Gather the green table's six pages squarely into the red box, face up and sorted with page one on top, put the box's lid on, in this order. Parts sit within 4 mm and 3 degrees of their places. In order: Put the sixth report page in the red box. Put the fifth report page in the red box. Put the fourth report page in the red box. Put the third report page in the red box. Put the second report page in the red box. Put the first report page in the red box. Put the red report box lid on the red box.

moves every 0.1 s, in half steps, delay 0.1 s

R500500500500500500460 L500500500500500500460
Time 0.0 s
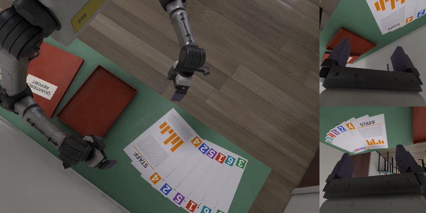C572 R464789300545589511446517582094e384767348 L527788362472591469510471405094e524765454

R512502505496498498460 L512502492496500498460
R530506511490494495460 L528506478492500497460
R556512518482488492500 L551510464485500492500
R574514520475484490460 L567512449478500490460
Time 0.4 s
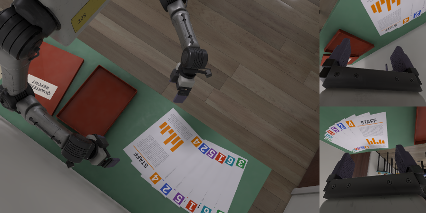C572 R468790301546588508444522580088e385767348 L531788359474590466510467406087e525765453

R585516527471482488460 L579514441477500489460
R587518527471482488460 L585514439475500487463
R587518527471482488460 L584514438475500487500
R585516527471482491460 L582514439474498486500
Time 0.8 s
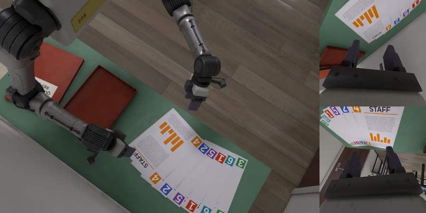C572 R486794306553585497437541566052e393770351 L546791347480585451506451413051e529763447

R585516527469482492460 L582514439474498486500
R586516528469482492462 L583514440474498486500
R586516528468484494500 L583514440477498486500
R585516527468484494500 L582512439477498486500
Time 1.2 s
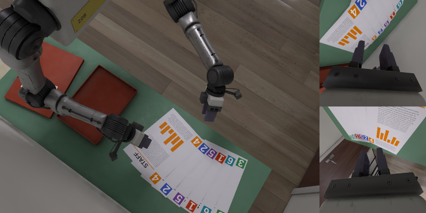C572 R503797312558580486432557546016e402772353 L563794335488576437502436423036e532760438

R575514525472486495500e544504504 L573510447478498487500
R561510518478488496500 L558508457482498489500
R539506514485494498500 L537506473488498492500
R517504507
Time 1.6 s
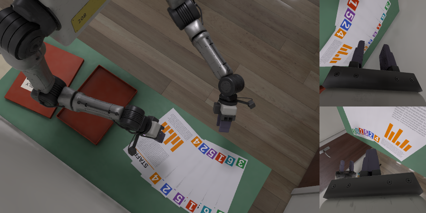C572 R518800316562575477431566528000e412773354 L577797324495568427497427432036e535755428

hold
hold
hold
hold
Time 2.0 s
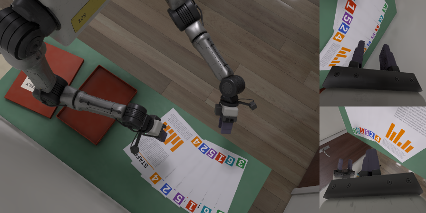C572 R519800316562574475431567527000e413773355 L578797324496567426496425433036e535754426

B501500499
B509500496
B523500490
B539500483
B552501478
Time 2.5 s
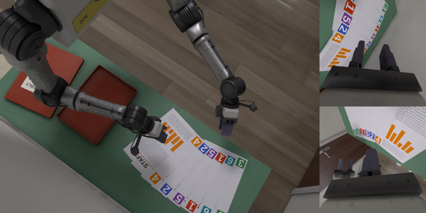C572 R520800314562575475431566528000e416773353 L579797321495567426496426433036e538754423

B559502474
B562503473
B559504474
B552504477
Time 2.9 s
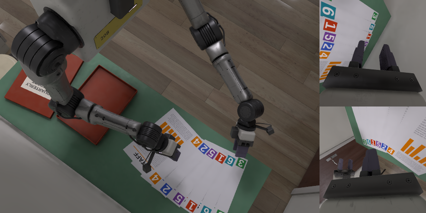C572 R533800295560574471433567533000e431773342 L592797298490567426491426434036e558754403

B540504482
B526503488
hold
hold
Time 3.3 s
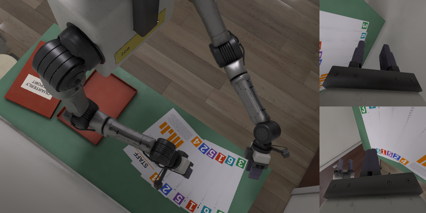C572 R542800281558574467435567536000e442773334 L601796280486567427487425435036e573754388

hold
hold
hold
hold
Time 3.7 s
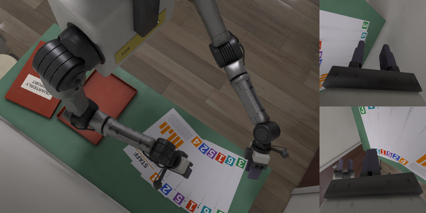C572 R541800282558575467435567537000e442773334 L601797281486567427488426434036e573754388

hold
hold
R500508500e500508500 L500508500e500508500
R500522500e500522500 L500522500e500522500
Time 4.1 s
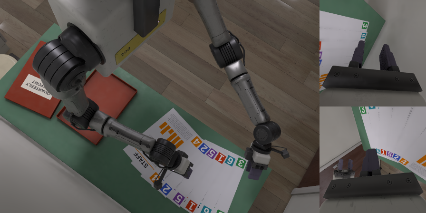C572 R542800282558575467435567537000e442773334 L601797281486567427487426434036e573754388

R500538500e500538500 L500538500e500538500
R500548500e500544500 L500548500e499544498
R500554500e498544501 L500554500e497544497
R500550500e498542501 L500550500e499542498
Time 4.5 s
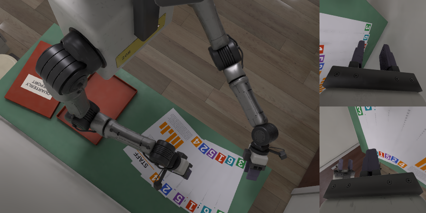C572 R542807281558575467435567537000e442780334 L601804281486567427488426434036e573761387

R500546500e498542501 L500544500e500542500
R500540500e500542500 L500540500e500542500
R500540500e500542500 L500542500e500542500
R500540500e500542500 L500542500e500542500
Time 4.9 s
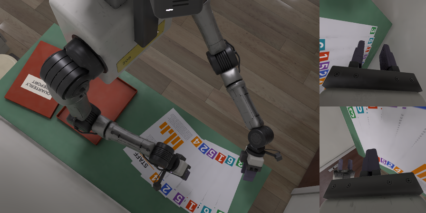C572 R542817281558575467435567537000e442788334 L601813281486567427487426434036e572769387

R500542500e500542500 L500542500e500542500
R500542500e500542500 L500540500e500542500
R500540500e500542500 L500540500e500542500
R500538500e500542500 L500540500e501542502
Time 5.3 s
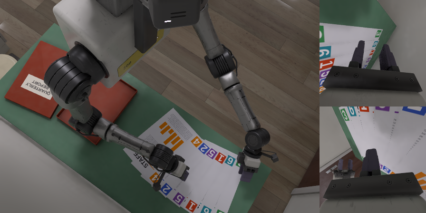C572 R542825281558575467435567537000e442797334 L601822281486567427487426434036e572778387

R500532500e500544500 L500532500e503542503
R500520500e502532499 L500518500e503532503
hold
hold
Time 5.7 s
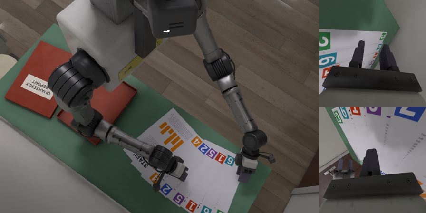C572 R542832282558575467435567537000e442805334 L601829281486567427488426434036e573786388

hold
L500502500
hold
R491506489 L496510498
R475516471 L489526494
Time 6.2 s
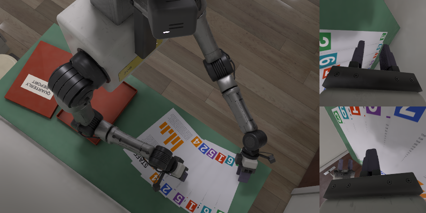C572 R542832281558574467435567537000e442805334 L601829281486567427488426434036e573786388

R466530461 L485540492
R468544467 L488544495
R483546480 L496538498
R493540492 L503530503
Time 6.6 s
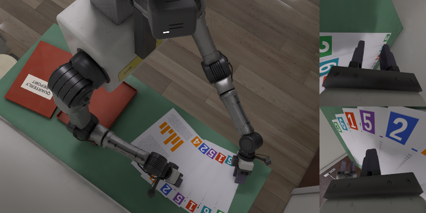C572 R536837275558574467435567536000e438805330 L598835279485567427488425435036e570787385

R499524498 L501518502
R500512500 L500510500
hold
hold
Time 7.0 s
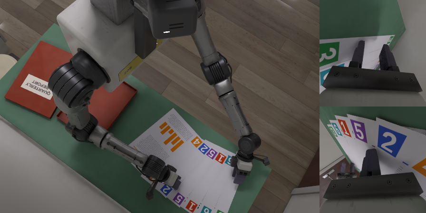C572 R536842274558574467435567536000e437805330 L599839279486566427487425435036e570786384

R508506525 L499508511
R515506548e511504530 L502508520
R525506571e515504545 L505508533
R527506577 L507508542
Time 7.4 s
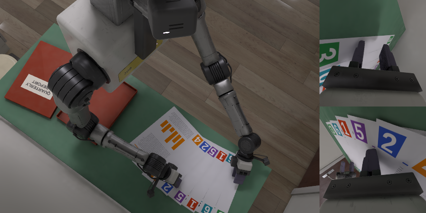C572 R537842277558574467435567536000e438805333 L599839280486566427487425435036e570787385

R530508580 L507508544
R529508578 L506510543
R525508574 L505510536
R520504565 L502506533
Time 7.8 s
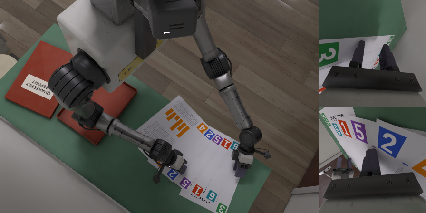C572 R543842292559574467436567536000e443805344 L601839287486566426487425435036e571790392

R506490543 L499492530503498500500
R489476521501502502500e489496515 L495478531503492500500
R457476503500508500500 L489476545500480500500
R429488495500512500500 L487486562500470500500
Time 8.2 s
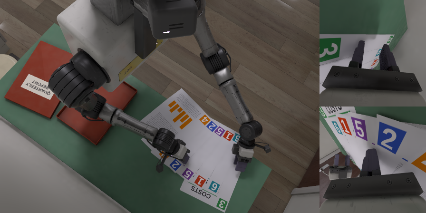C572 R545840301558575467435567537000e444804351 L601837293487567427489426434036e571792399

R426504501500510500500 L484502570500470500500
R444512503500508500500 L488510559500476500500
R473520497 L496520532500484500500
R491524492 L501526510
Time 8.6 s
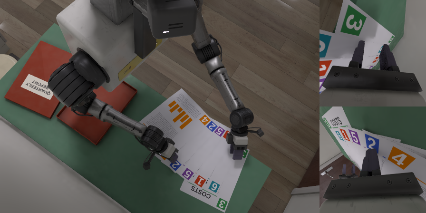C572 R532840301556575463438567541000e434802356 L598836306502567426502426433036e563798413

R490520479 L500522500
R480508465
R468508448e475506453
R464508441e471506446
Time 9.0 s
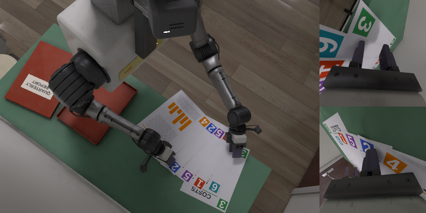C572 R529842297556574462439567542000e432802354 L599839307504567426504426433036e561799414

R466508442e474504449
R472504450e482502458 L498506504500502500500
R488486468e492502470 L496494514498506501500
R510470478 L494480529496512501500
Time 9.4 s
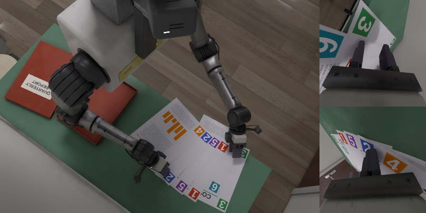C572 R523842286556574462439567542000e426803345 L599839307504567426503426433036e561799415

R548470476499496498500 L489478555493524501500
R581484461496492495500 L489488576490534501500
R594494450496490495500 L487498586489538502500
R590498451498492494500e574504435 L484500588487538503500
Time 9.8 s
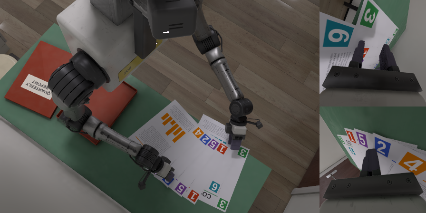C572 R531838280557573463438568539000e433805338 L597836317492564423494423437036e566797426

R571506462499494496500 L481502588488540505500
R547516475499494498500 L483502587490538504500
R525526489 L483514581489536502500
R509528495 L484530567490530504500
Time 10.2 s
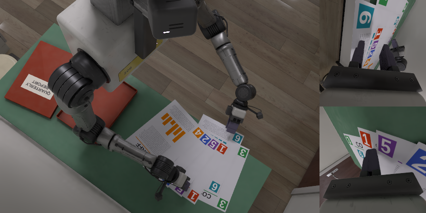C572 R546839272561571465438570535000e446805327 L594836335470557423480418446036e571792441

R498520501 L484540527494518502500
L481538487
L476524460500502500500
L477510459
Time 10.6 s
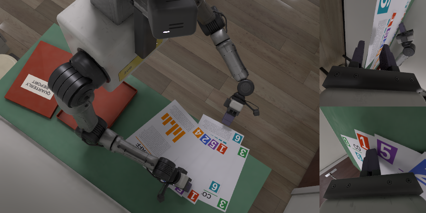C572 R547842271562571465438571534000e447805326 L591843342459553426474415454036e569792442

L488502474
L494500490
hold
R498504501500500500500
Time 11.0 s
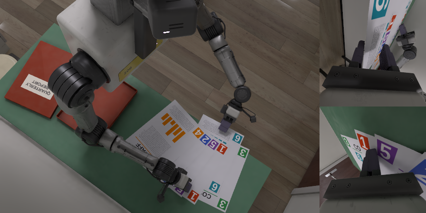C572 R547842271562571465438571534000e447805326 L588844336458553426474415454036e568794438

hold
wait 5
L500500503
hold
hold
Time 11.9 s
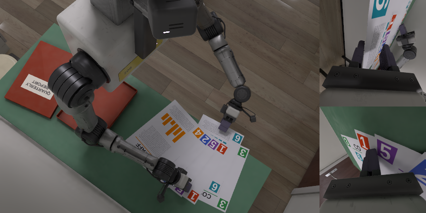C572 R547842271562570465438571534000e447805326 L588844336459553426474415454036e568794438

hold
L500500500500500500464
hold
hold
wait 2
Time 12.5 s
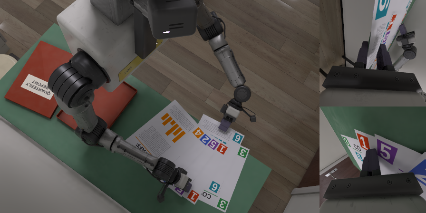C572 R547842271562570465438571534000e447805326 L588844336459553426474415454018e568794438

hold
hold
hold
L505494512
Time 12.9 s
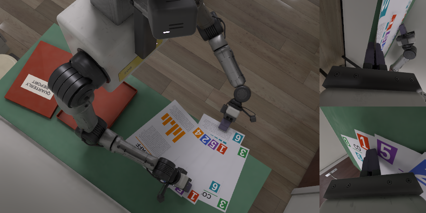C572 R547842271562570465438571534000e447805326 L588844336459553426474415454001e568794438

L518484532
L530472556
L539462572
L544454578
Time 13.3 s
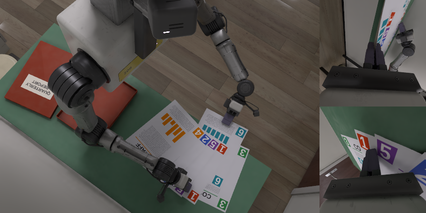C572 R547842271562570465438571534000e447805326 L592840344459553426474415453001e570792443

L544450578
L540440574502500499500
L537430569506500498500
L533420562507500496500
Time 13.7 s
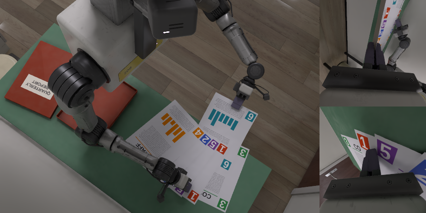C572 R547842271562570465438571534000e447805326 L601828360459554427474416452001e574784457

L530410553509500495500e537432561
L524400543510502494500
L518394532513502494500
L507392517512500495500
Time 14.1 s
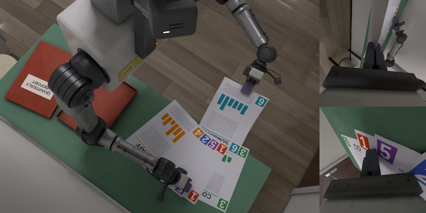C572 R547842271562570465438571534000e447805326 L607809370462561431470421447001e581771469

L500390500509500495500
R493494504 L491392481506500498500
R482474510 L481396463504500499500
R467450521501502502500 L468408448
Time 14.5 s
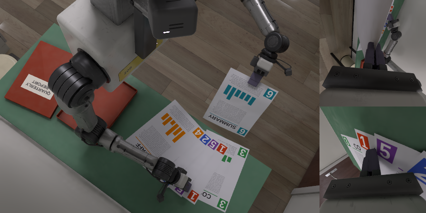C572 R547841272562571465438571534000e446805326 L606787369464567435468425442001e589758474

R450436531 L459416435
R435438541501506502500e442498540 L450432427500500500500
R422454550503510503500e434494552 L441446421
R416472555504512505500 L432464416
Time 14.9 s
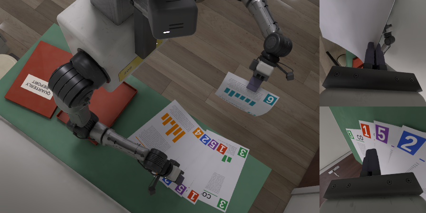C572 R536829279560572464439570537000e438805332 L597771355464567435468426441001e596758465

R411486556502512506500 L426480416502498499500
R410494558504514507500 L423492416
R408496559505514506500e432470581 L421498415502498499500
R410496558505516506500e431464579 L422500417
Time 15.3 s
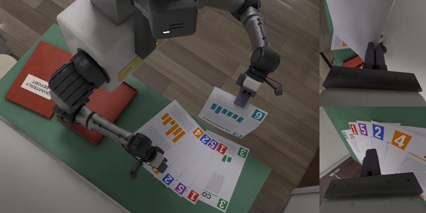C572 R518826291553575461439566545000e424802348 L582767338465568435468427440001e599767446

R410496555502516506500e431456579 L423500416500496500500
R419496553502514506500 L423500416
R433498545504510505500 L422500417502498499500
R457498527503506503500 L422500417503498500500
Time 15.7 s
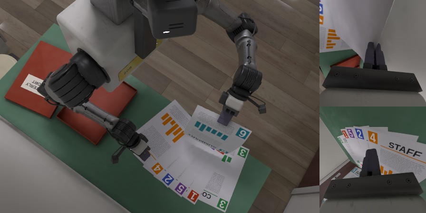C572 R500825302546578458442562552000e411793364 L566767321466568435469427439001e596775424

R481500511 L423500416502498499500
R496500501 L423500416502498499500
L425500417502498499500
L422500417502496499500
